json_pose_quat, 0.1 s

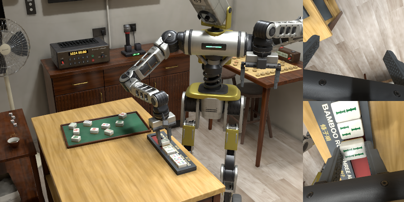R 446 -179 56, -6 8 -99, 58 -81 -10, 38. L 506 197 377, 0 0 -100, 0 100 0, 110. Base. Camera 1840 98 903, -88 -21 -42, -22 97 -2
{"right": {"position": [0.446, -0.179, 0.056], "rotation": [0.050, -0.950, -0.307, 0.016], "gripper": 0.038}, "left": {"position": [0.506, 0.197, 0.377], "rotation": [0.000, 0.000, 1.000, 0.000], "gripper": 0.110}, "base": [0.000, 0.000, 0.000]}

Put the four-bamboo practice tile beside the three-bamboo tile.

{"right": {"position": [0.447, -0.179, 0.046], "rotation": [0.050, -0.950, -0.307, 0.015], "gripper": 0.029}}
